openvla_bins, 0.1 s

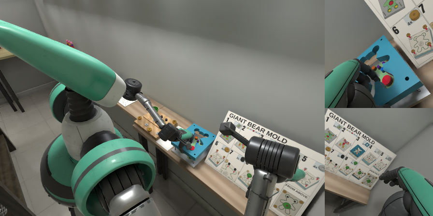R 263 190 467, 3 80 60, 83 -35 43, 96, tips 15 -12 123, 21 106 124, 4 106 125, -13 107 122, -28 104 102. L 123 200 929, 9 75 66, -71 51 -48, 31, tips 14 -15 124, 14 -77 126, 7 -45 63, -10 -43 56, -22 -42 51. Base. Camera 810, -3 -80 -60

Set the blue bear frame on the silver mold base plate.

128 128 128 128 128 128 255 128 128 128 128 128 128 128 128 128 128 128 128 128 128 128 128 129 129 129 129 130 42 128 128 128 128 128 128 128 128 128 128 128 128 128 128 128 128 128 128
